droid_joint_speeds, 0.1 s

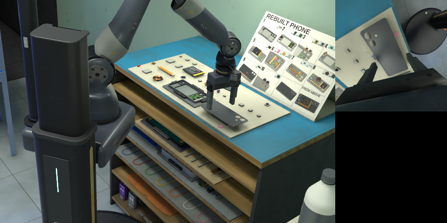R joints 63 37 94 0 50 -108, 256 -383 63, 0 0 -100, -72 70 0, 86. Torso joints 512. Base. Camera -1205 -588 879, 83 23 -51, 29 -95 6

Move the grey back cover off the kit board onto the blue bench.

[0.12, 0.07, -0.11, 0.04, 0.06, -0.64, 0.22, 0.000, 0.000, 0.000, 0.00]
